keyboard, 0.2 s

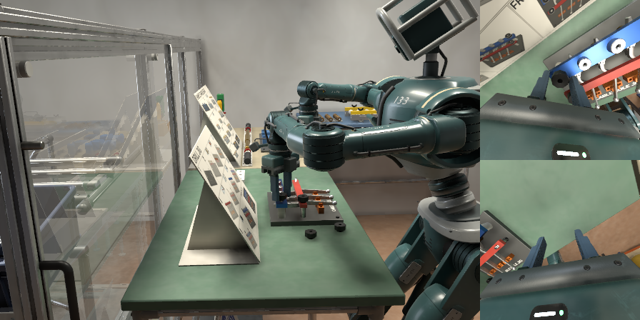R 236 358 1619, 0 100 1, 44 -1 90, 56. L 103 407 1227, 1 100 1, 72 -1 69, 39. Base. Camera 493, -1 24 97, 100 4 0

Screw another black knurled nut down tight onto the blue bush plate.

L> q25
